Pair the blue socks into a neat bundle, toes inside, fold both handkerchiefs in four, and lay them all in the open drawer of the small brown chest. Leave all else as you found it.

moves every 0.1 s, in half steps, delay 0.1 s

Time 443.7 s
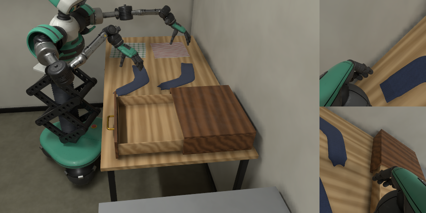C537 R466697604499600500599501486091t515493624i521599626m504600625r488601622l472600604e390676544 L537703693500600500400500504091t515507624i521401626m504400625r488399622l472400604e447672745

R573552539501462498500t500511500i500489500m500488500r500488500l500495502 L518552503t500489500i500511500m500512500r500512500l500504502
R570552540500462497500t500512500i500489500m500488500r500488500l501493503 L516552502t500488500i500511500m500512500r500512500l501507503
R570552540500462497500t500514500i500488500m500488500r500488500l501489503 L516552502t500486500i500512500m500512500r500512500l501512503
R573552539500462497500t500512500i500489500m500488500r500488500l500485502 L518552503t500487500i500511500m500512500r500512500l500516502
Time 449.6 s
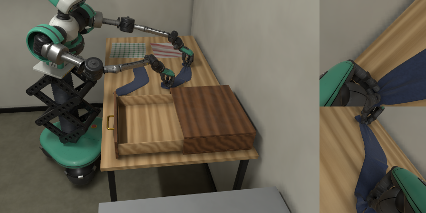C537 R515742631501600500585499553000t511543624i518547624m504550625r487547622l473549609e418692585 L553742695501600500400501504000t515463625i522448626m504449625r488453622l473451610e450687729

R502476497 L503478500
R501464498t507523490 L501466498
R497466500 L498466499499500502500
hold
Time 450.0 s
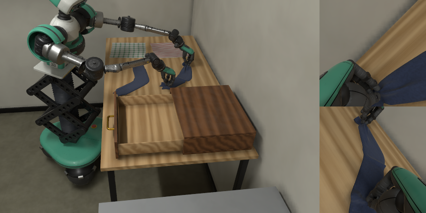C537 R516739631500600500585500553000t510543624i518547624m504550625r487547622l473549609e419690584 L553739695500600500400500504000t516461625i522447626m504450625r488453622l473451610e450685730

hold
hold
Rt506512496i502498499m500497499r500504500l500504500
R500500500
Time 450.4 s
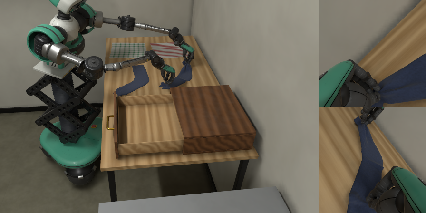C537 R515736631500600500585500553000t510543624i518546624m504550625r487547622l473549609e419689584 L553736695500600500400500504000t516461625i522447626m504450625r488453622l473451610e451684730

Rt505511496i502497499m500498499
Rt503509497i501496499 L499498502
Rt502503499i501499500m500499500
Rt502500500i501500500m499500500
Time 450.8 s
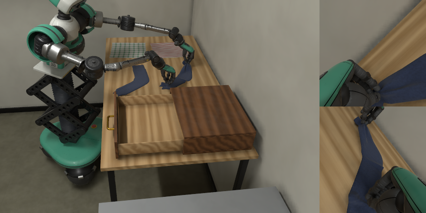C537 R515736631500600500585500553000t513544624i521550626m504551625r487550622l473553609e419689584 L553736695500600500400500504000t516461625i522447626m504450625r488453622l473451610e451684730

hold
Rt501500500
Rt501500499i500501500
Rm501500500
hold
Rt502503499i500502500m501499500 L498500499
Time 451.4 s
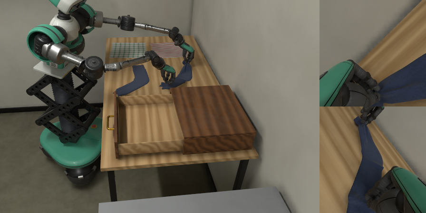C537 R515736631500600500585500553000t513542624i522548625m503551625r487550622l473553609e419689584 L553736695500600500400500504000t516461625i522447626m504450625r488453622l473451610e451684730

Rt502504499i501503501
R507494505t501500500i502509503m500502500r500504500l499503500
R516488512500502503500t501489501i502515502m500512500r500511500l499510501
R515488513t501479500i501522501m500518501r500521500l499520500
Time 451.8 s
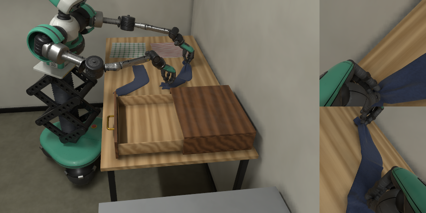C537 R516735631500600500585500553000t513542623i523552626m504552626r487552622l472554609e419689585 L553736695500600500400500504000t516461625i522447626m504450625r488453622l473451610e450684730

R507494507t500479500i500519500m500518500r500517500l500515500
Rt501486500i499513499m500513500r500509499
Ri498506499r500505499l501506499
hold
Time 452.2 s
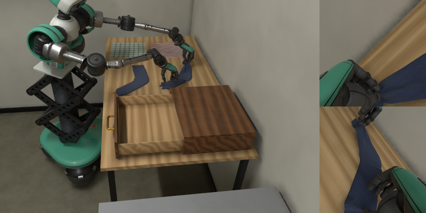C537 R518734633499600500585501552036t514521624i523573627m504571626r487570622l472571610e421687589 L553736695500600500400500504000t516461625i522447626m504450625r488453622l473451610e450684730

Rt501500500i499500499r500503500
R500500500t500501500
Rt501501500
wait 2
R500506500
